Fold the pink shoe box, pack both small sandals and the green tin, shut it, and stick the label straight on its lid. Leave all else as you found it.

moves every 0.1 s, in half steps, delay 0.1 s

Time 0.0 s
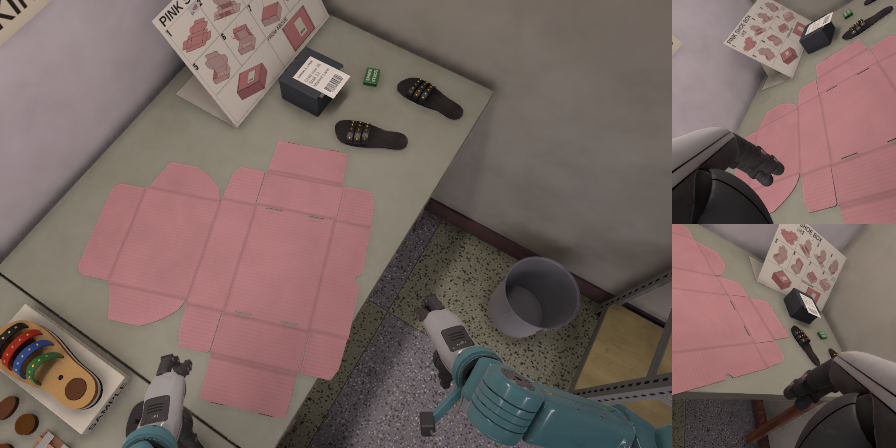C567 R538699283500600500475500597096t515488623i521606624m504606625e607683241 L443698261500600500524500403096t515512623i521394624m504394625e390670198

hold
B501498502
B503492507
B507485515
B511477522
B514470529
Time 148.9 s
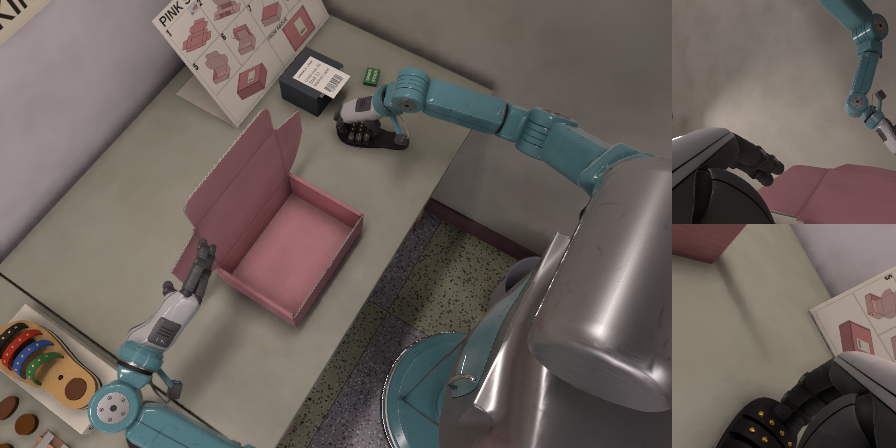C567 R511748417504598517402500520046t515511625i521574626m505571626e602707386 L439691313492541591430563466096t515512622i521394624m504394625e483703231

Ri500494500m500499499
Ri500494500
Rt500503500i500499499m500497499
Rt500511500i500497499m500496499
R500492500500498500500t500517499i500493498m500494499
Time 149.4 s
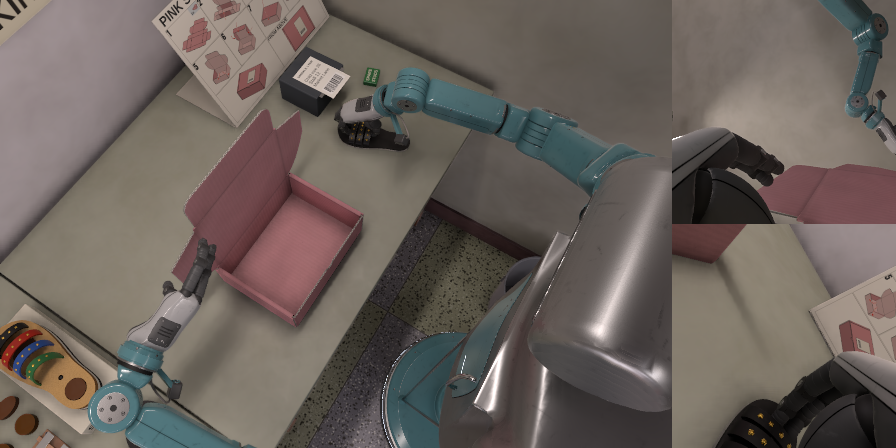C567 R511748417504598517402500520044t516510624i521569625m505569625e602707386 L439691313492541591430563466096t515512622i521394624m504394625e483703231

R497458494500490500500t500519498i500490498m500494498
R492420488500482500500t500516498m500493497
R487404477500476500500t501516498i499488497m500491497
R479408462500470500500
R470424449500466500500 L500500500
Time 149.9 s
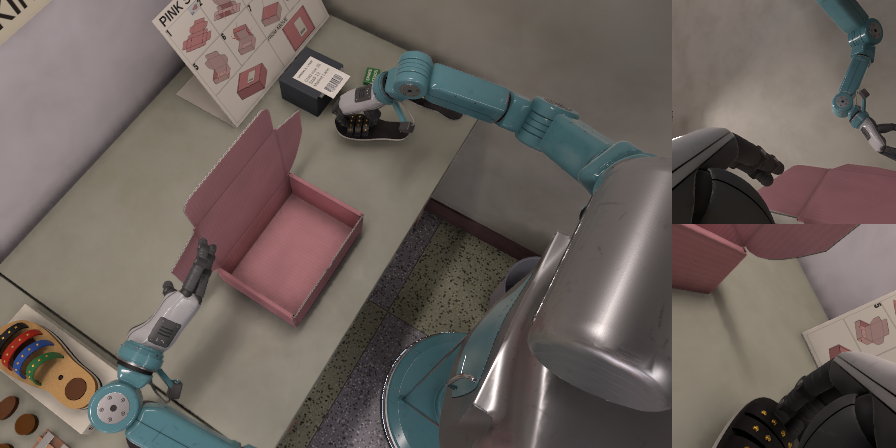C567 R509732413501598518400500506038t516515624i521567625m504568625e600701391 L439691313492541591430563466096t515512622i521394624m504394625e483703231

R465440437499464499500
R458464424499464499500
R453482416500466500500
R450496413500466500500
R449498411499466501500
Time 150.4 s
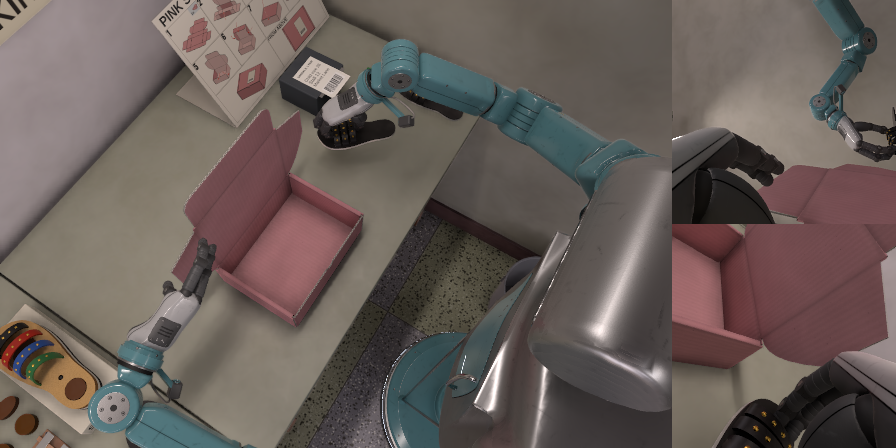C567 R498721394496598517404500474036t516515624i521566625m504567625e588699389 L439691313492541591430563466096t515512622i521394624m504394625e483703231

R451500410497466500500
R452500411500466500500
R450500413500466500500
R450498413500466500500
R451498410500468500500
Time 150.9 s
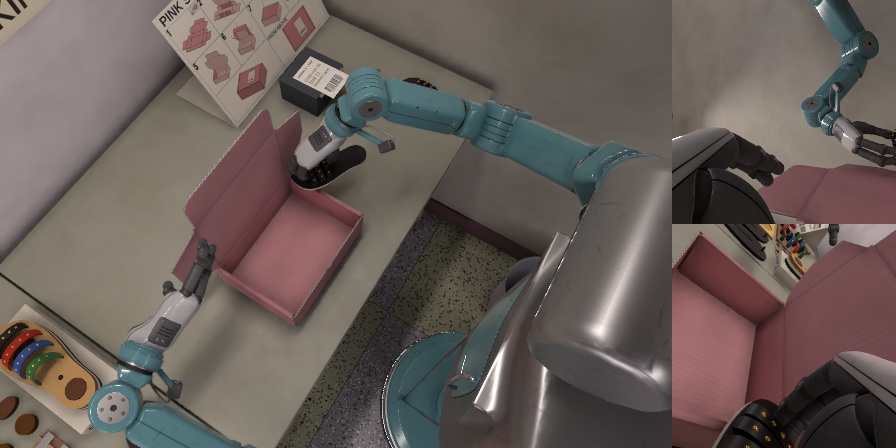C567 R486721373491598515415500448036t516516624i521566625m504567625e576699384 L439691313492541591430563466096t515512622i521394624m504394625e483703231

R452500411500468500500
R450500413499466501500
R450498413499466501500
R451498410500466500500t499515498i500491498
R454498417500468500500
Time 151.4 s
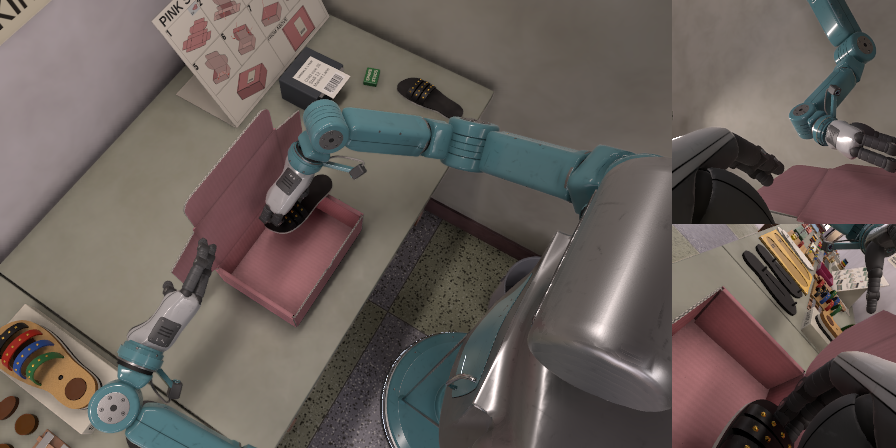C567 R473721350487599511435500424036t516516624i521566625m504567625e559696373 L439691313492541591430563466096t515512622i521394624m504394625e483703231

R471500448500480500500
hold
hold
R501498501
R499506501
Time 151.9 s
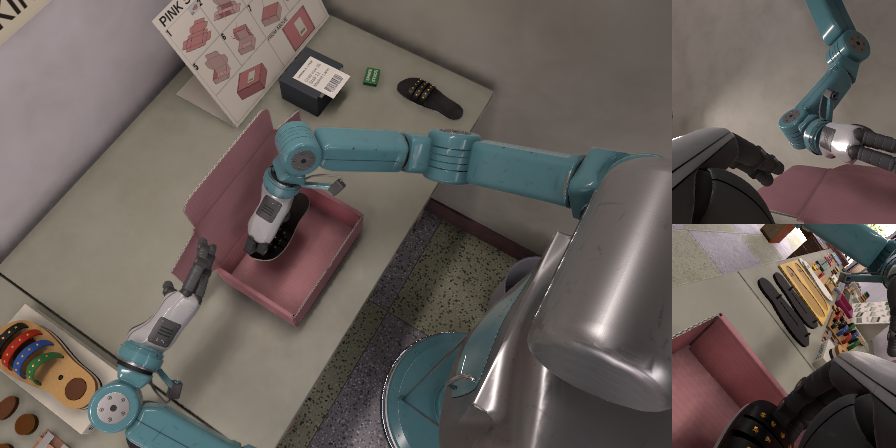C567 R466721338485599509447500415036t515516624i521566625m504567625e551692366 L439691313492541591430563466096t515512622i521394624m504394625e483703231

R490540507
R481578512
R485598511
R494598505
R499576501t502515498
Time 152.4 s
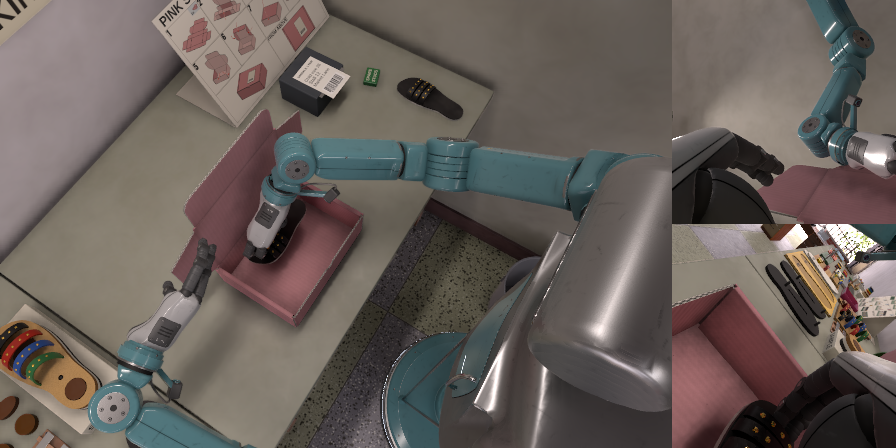C567 R464738340486599509447500415036t515516624i521566625m504567625e551697361 L439691313492541591430563466096t515512622i521394624m504394625e483703231

R500550500
R500522497
R501506499
hold
hold
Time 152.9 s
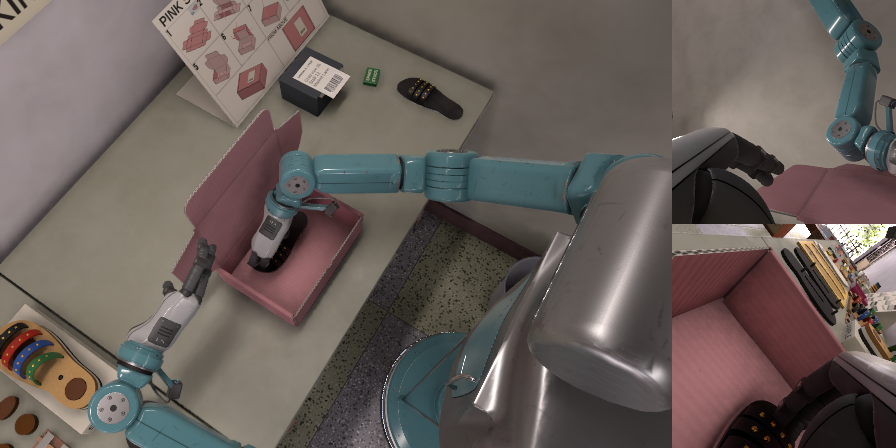C567 R464747340485599509447500415036t516516624i521566625m504567625e552699360 L439691313492541591430563466096t515512622i521394624m504394625e483703231

R499504501t500511499i500493498m500495499
R500500500t500504500i500498500m500498500
R509462495500504500500t500499500i500501500m500501500
R517418490500510500500t500499500i500501500
R523394487499512499500t500499500i500501500m500502500
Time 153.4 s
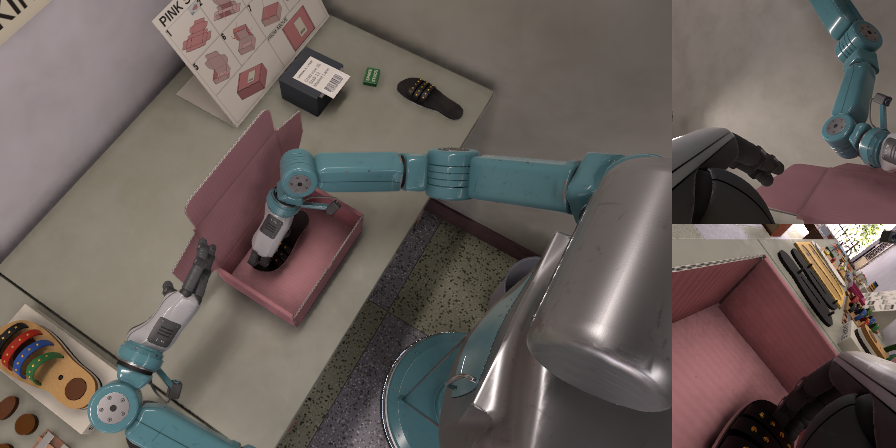C567 R465739339485598509444500417040t516513624i521568626m504569626e553699362 L439691313492541591430563466096t515512622i521394624m504394625e483703231

R527396494499514499500t500499500i500502500m500502500
R540422523497522500500t500496500i500507500m500507500
R556452552496530498500t500490500i500518499m500515500
R567480574496534498500t500483500i500521499m500518500
R568494581496534498500i500518499m500517499
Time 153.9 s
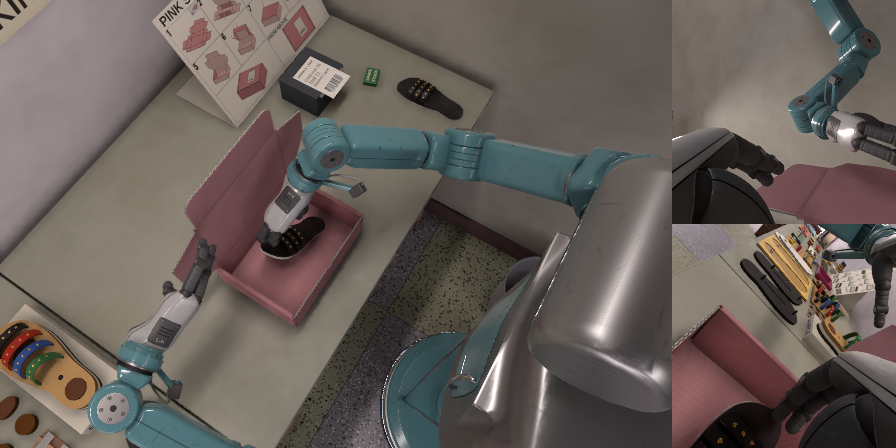C567 R476722345487599510429498429059t516506624i521581626m504580626e560699371 L439691313492541591430563466096t515512622i521394624m504394625e483703231

R568502584496534498500t500494500i500509500
R567504585496536498500t499502500i500503500
R568504587496536498500t500505500m500501500
R568502587496536498500
R568502587496534498500t500502500
